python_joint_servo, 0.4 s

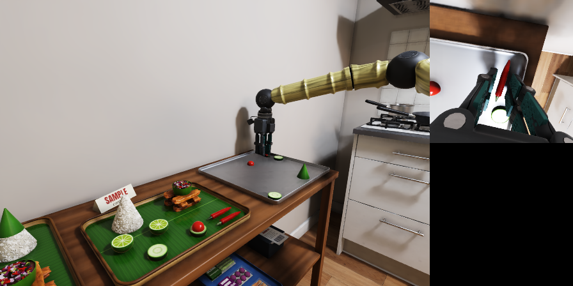R joints 124 54 36 70 -62 -75 27, 824 -641 882, 0 0 -100, -41 -91 0, 26. Torso joints 519. Camera 490 369 1195, 49 -83 -26, -86 -50 0
arm.servo_j([2.164, 0.940, 0.631, 1.213, -1.087, -1.306, 0.472])
arm.gripper.move(0.026)
torso.move(0.519)

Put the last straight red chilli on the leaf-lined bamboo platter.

arm.servo_j([2.155, 0.938, 0.629, 1.212, -1.085, -1.294, 0.470])
